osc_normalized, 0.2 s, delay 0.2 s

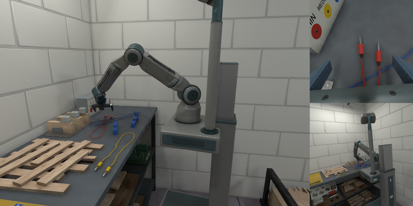R 667 -33 79, 31 -66 -68, -90 -43 0, 110. Base. Camera -122 1143 467, 32 -92 -24, -95 -32 0

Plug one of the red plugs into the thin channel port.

[0.019, -0.046, -0.027, 0.000, 0.000, 0.000, -0.27, 0.000, 0.000, 0.000]
